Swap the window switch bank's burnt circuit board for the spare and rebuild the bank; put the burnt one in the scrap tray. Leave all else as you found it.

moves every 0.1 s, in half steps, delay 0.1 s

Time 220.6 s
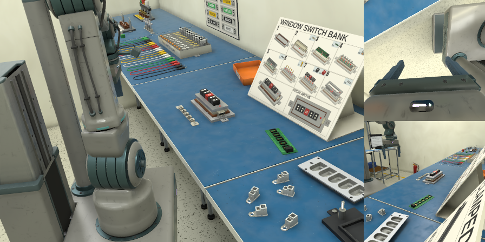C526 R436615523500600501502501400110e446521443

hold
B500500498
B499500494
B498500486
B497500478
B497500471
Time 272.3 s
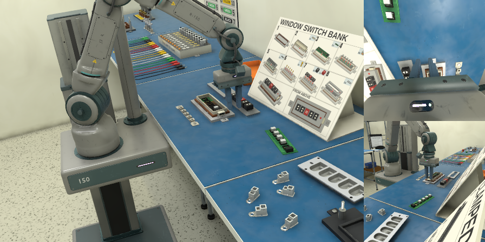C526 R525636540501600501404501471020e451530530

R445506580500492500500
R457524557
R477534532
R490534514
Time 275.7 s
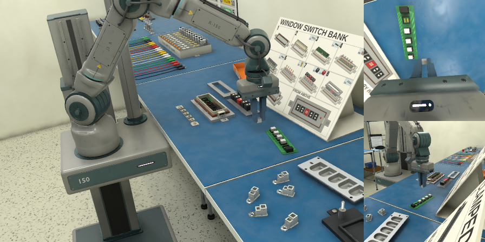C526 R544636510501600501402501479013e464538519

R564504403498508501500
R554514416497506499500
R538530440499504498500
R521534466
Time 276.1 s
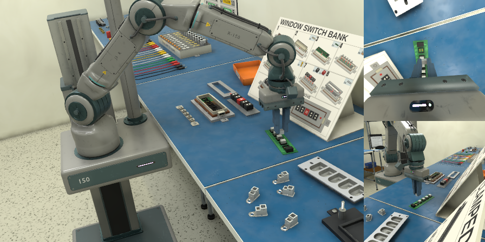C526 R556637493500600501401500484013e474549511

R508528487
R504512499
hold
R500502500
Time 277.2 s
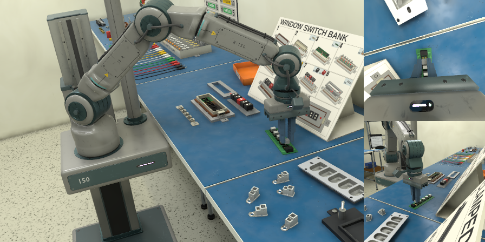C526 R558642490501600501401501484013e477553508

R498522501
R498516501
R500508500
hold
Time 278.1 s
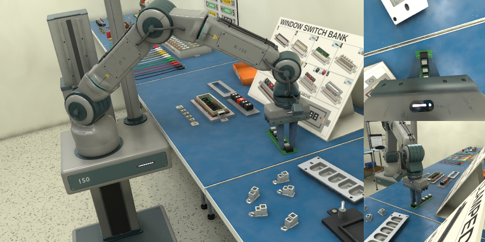C526 R558646490501600501401501484023e478554508

hold
R499492498
R499480498
R495462506
R486444521
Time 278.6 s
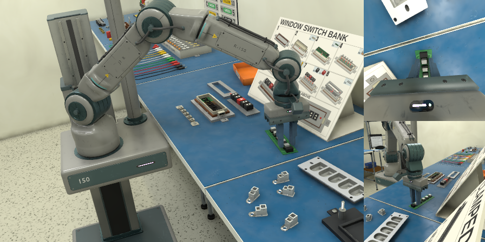C526 R557645490501600501401501484023e478554508

R470446545500496500500
R453466571500494500500
R442488589500492500500
R435496596500492500500
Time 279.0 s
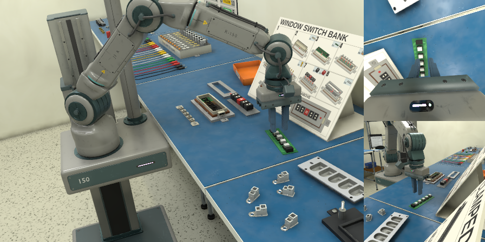C526 R552636498501600501402501482023e471546513

R435496596500492500500
R435496594501492502500
R435496596501492502500
R435496596501492502500
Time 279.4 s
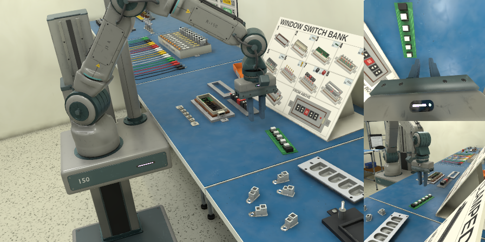C526 R539635517501600501403501477023e461536521

R435496596500492500500
R437496593500492500500
R437496593500492500500
R437498593501492502500
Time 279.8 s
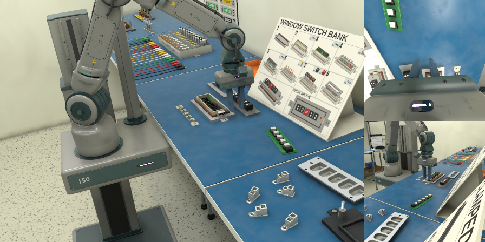C526 R528635533501600501404501472023e451530528

R446506582501492502500
R460520561
R477526534502498499500
R490522514
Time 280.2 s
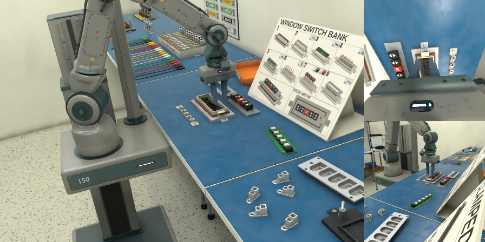C526 R515636551501600500406501467023e445528533

R497512503
hold
hold
hold
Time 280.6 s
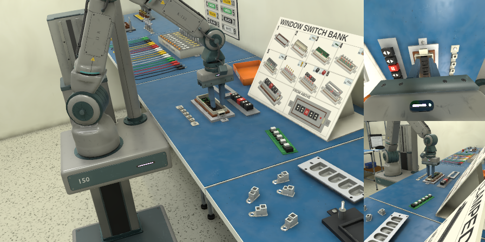C526 R514639553501600501406501467023e446528534

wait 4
R500508500
R500514500
R500520500
R500518500
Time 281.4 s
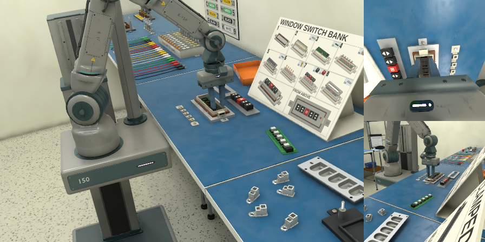C526 R514640553501600501406501467023e447528534

R500516500
R500512500
hold
hold
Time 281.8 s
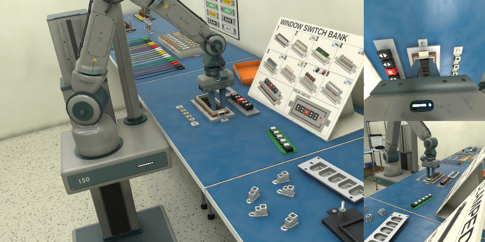C526 R514644553501600501406501467023e449529534

hold
R500500500500500500487
hold
hold
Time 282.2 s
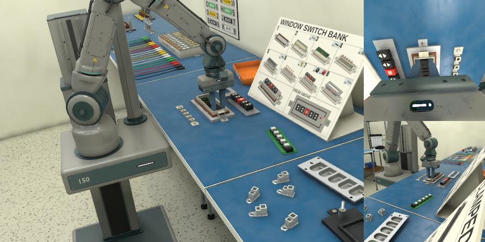C526 R514644553501600501406501467019e449529534

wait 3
R500488500
R500474500
R500454506
R502444520
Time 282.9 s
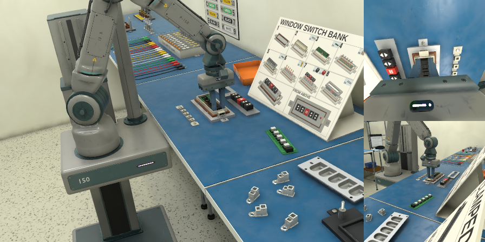C526 R514642553501600501406501467019e448529534

R508456554500504500500
R513478588498506501500
R517494608498508501500
R516498612500508500500
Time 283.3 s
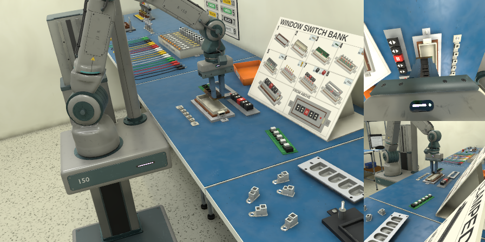C526 R515633563501600501405501469019e446528536

R515498608502508499500
R517500610502508499500
R525498607500508500500
R535498604500508500500
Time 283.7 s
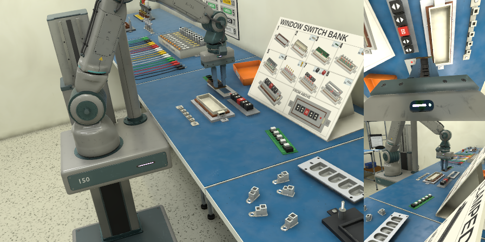C526 R518633585501600501403501474019e453532544

R551498595500510500500
R565500587502510499500
R580500574501510497500
R587500565499510498500
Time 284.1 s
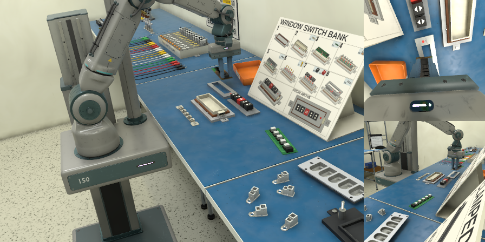C526 R527632605500600501402500481019e464540554

R591498557499512498500
R589502550500510500500
R572510536502508499500
R549520524501506497500
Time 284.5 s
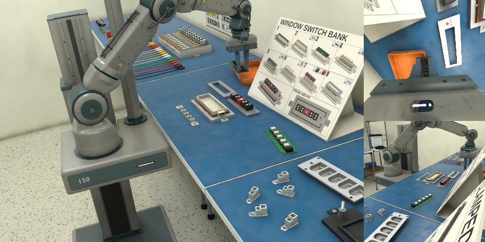C526 R543632616500600500401500487019e477555564

R525518513
R510512505
hold
hold
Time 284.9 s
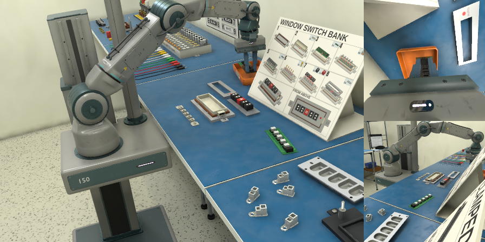C526 R552636620501600501400501491019e482563568

hold
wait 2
R500514500
R499528498
R499544498
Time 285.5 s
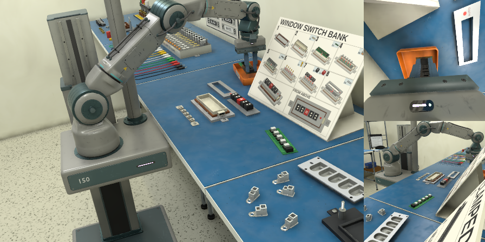C526 R552636620501600501400501491019e482563568

R499546498
R500538500
R500522500
hold
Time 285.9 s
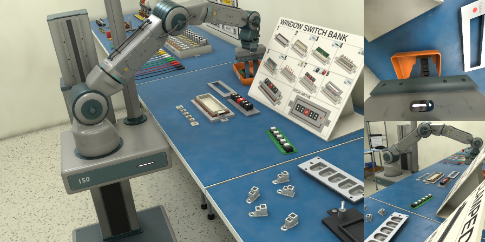C526 R552644620501600501400501491019e483565569

hold
hold
R500500500
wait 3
R500500500500500500513
hold
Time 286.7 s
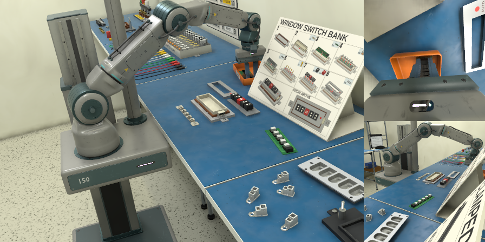C526 R552646620501600501400501491019e483566569

hold
hold
R500494500
R500484500
R493468498
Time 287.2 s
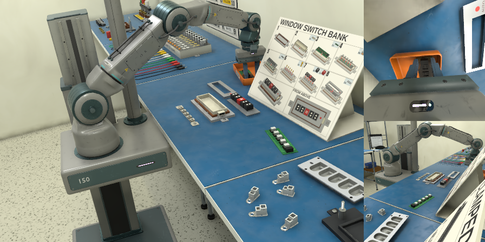C526 R552646620501600501400501491032e483566569

R480448496
R457442490
R425460481
R403484470
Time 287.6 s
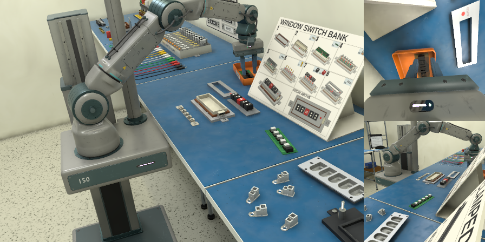C526 R548637619501600501400501491032e479559567

R396496457
R412496439501498502500
R442498415
R474498397
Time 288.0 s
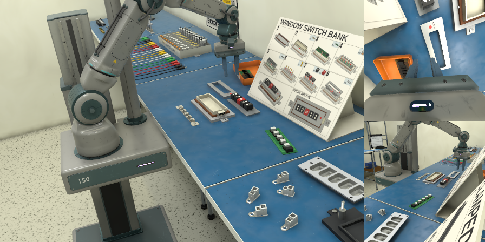C526 R529635611501600501401501490032e466543559

R505498387
R521498387498498501500
R529498386
R530498388
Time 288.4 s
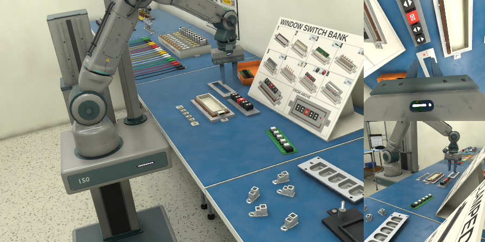C526 R528635592501600501401501490032e461537548

R530498388501498502500
R530498388
R530500388
R530498388
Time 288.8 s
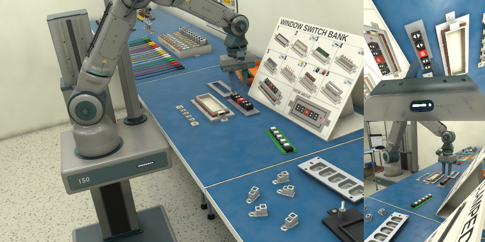C526 R535635567500600501401501488032e462536539

R530498388500498500500
R530498388
R530500388
R530500388
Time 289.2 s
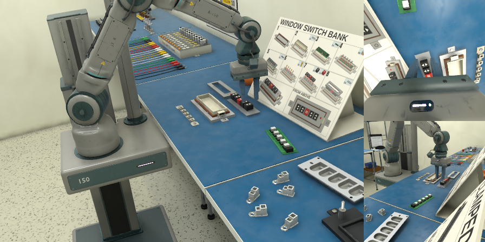C526 R541634545501600501401501487032e463537531

R531500390
R531500390500498500500
R530500388
R529498386
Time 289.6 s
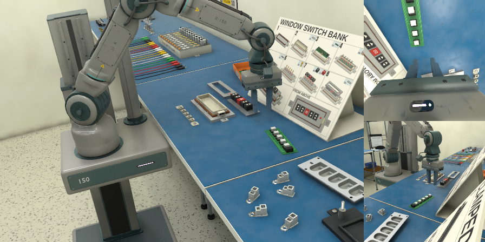C526 R548634523500600501401500486032e467541523

R528498389499498498500
R531500390
R531504390
R526512402
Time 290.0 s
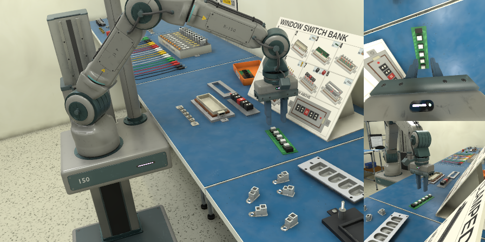C526 R554634501501600501401501485032e472546513

R517530432
R510540463
R504534486498498501500
R501520496
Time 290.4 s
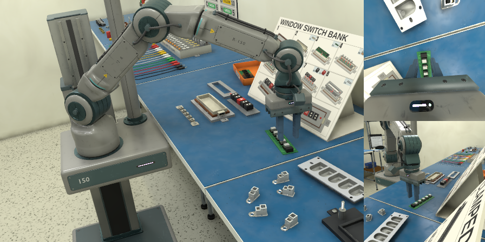C526 R558639486501600501401501485032e477553506

hold
hold
hold
hold
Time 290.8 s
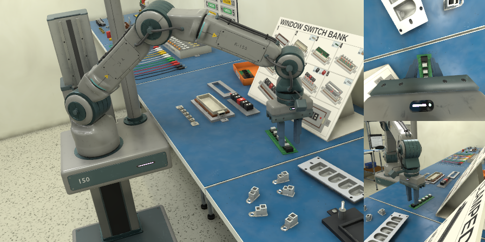C526 R558641485501600501401501484032e478554506

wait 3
R500508500
R500516500
R500522500
R500522500
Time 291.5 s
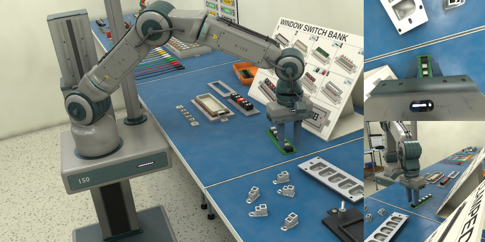C526 R558643485501600501401501484032e478555506

R500518500
R500512500
hold
hold
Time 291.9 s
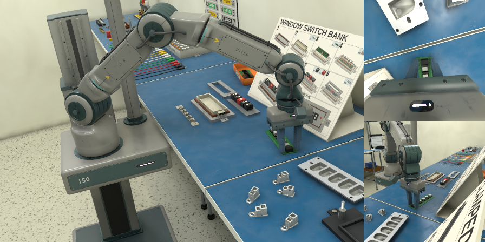C526 R558647485501600501401501484032e479556505

R500500500500500500478
hold
hold
hold
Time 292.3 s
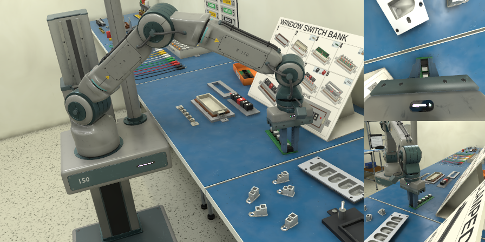C526 R558647485501600501401501484019e479556505

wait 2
R500488500
R498474501
R497452505
R492438513
R475446541502498499500
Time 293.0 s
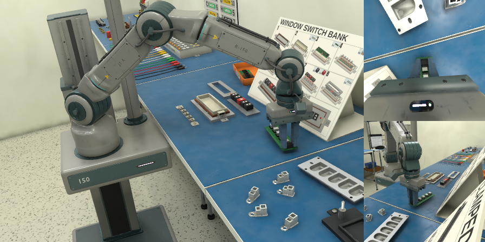C526 R558642485501600500401501484019e478554506

R454466569502494499500
R444484589500492500500
R441492592501492502500
R439496594501494502500
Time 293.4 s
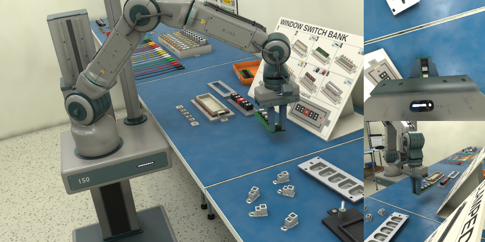C526 R551634497501600501402501481019e470545512

R439496592500494500500
R441496594500492500500
R441496594500492500500
R441498592503492501500
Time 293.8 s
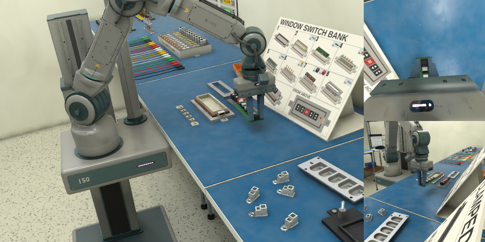C526 R538634516501600500403501476019e460536520

R439496594503492501500
R441496592501492502500
R441496594500494500500
R443498591500494500500
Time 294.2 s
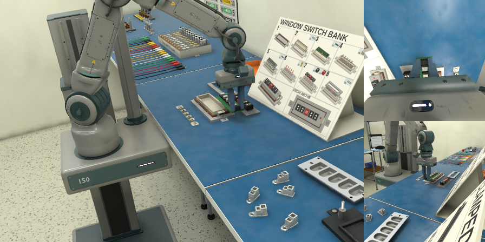C526 R526634534501600501404501471019e451530527

R445502586500494500500
R458514566501494502500
R473526542
R487526519503498501500
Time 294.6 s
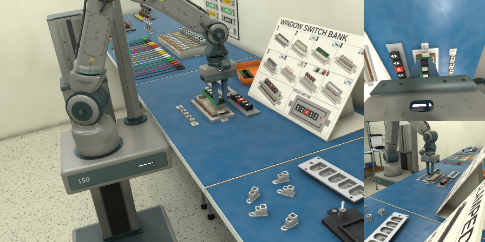C526 R516634551501600500406501467019e444527533

R496516508
R498506501
hold
R500500500
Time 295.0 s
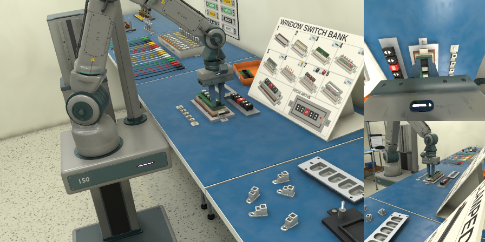C526 R514638553500600501406501466019e446528533

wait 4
R500502500
R500506500498500501500
R499512498
R500514500
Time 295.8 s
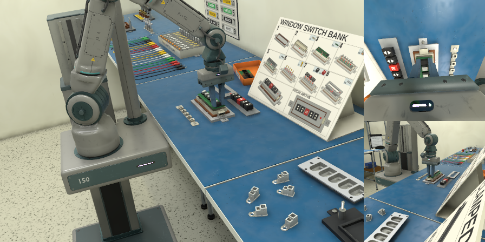C526 R514639553500600501406501466019e446528533

R500516500
R500518500
R500516500
R500514500
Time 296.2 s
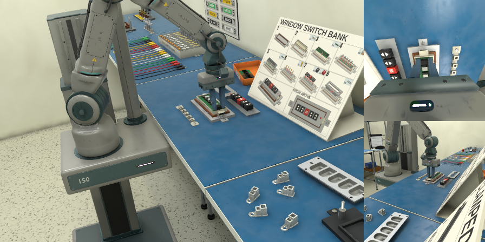C526 R514642553500600500406500466019e448529533

hold
hold
hold
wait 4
R498500501500500500510
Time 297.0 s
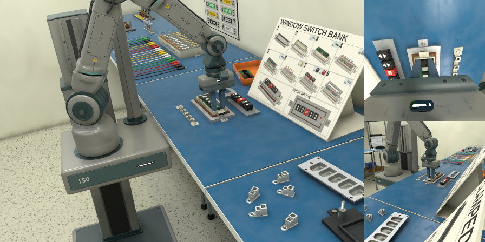C526 R514644553500600500406500466019e450530533

R498500501500500500504
R500500500
hold
R500494500
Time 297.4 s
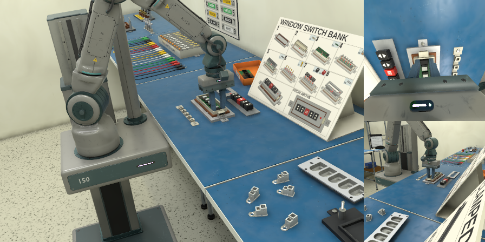C526 R514644553500600500406500466023e449529533

R500484500
R505466503
R513446507
R533446517
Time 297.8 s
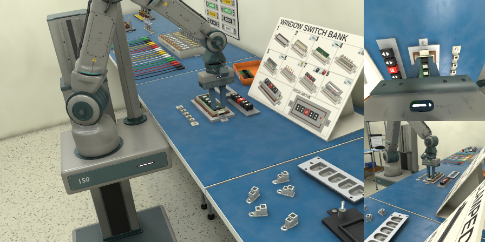C526 R515639553500600500406500466023e448529533

R562464531
R585486543500500500540
R590498547500500500540
R573510538501500497529
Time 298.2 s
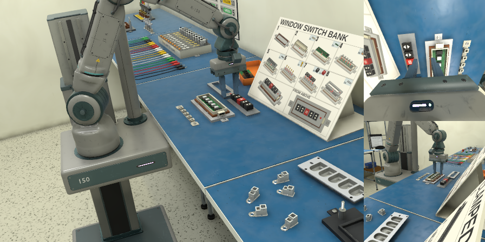C526 R527633560500600500406500466050e453531535

R548528525
R525534513
R508524506
R503512501500500500500
